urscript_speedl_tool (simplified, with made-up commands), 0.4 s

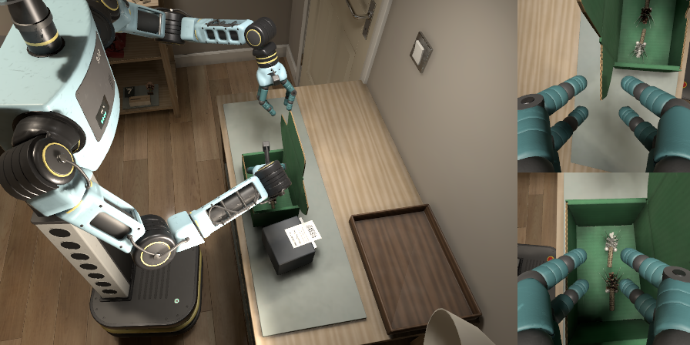R 37 940 660, -4 79 61, 99 -4 12, 32, tips 19 -24 131, 19 24 132, -19 25 131, -19 -24 131. L 75 851 845, 27 90 -33, -95 19 -25, 33, tips 19 25 131, 19 -24 131, -19 -25 131, -19 25 131. Base. Camera 1086, 1 82 58, 100 -2 0

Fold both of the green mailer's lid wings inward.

right: speedl(in_tool([-0.085, 0.081, -0.236, -0.18, -0.31, -0.04]), a=5)
right: rq_move(182)
right: set_thumb([0.000, 0.000, 0.000])
right: set_index([0.000, 0.000, 0.000])
right: set_middle([0.000, 0.000, 0.000])
right: set_ring([0.000, 0.000, 0.000])
left: speedl(in_tool([0.002, 0.001, 0.000, 0.00, 0.00, 0.00]), a=5)
left: rq_move(180)
left: set_thumb([0.000, 0.000, 0.000])
left: set_index([0.000, 0.000, 0.000])
left: set_middle([0.000, 0.000, 0.000])
left: set_ring([0.000, 0.000, 0.000])
set_base([0.000, 0.000, 0.000])
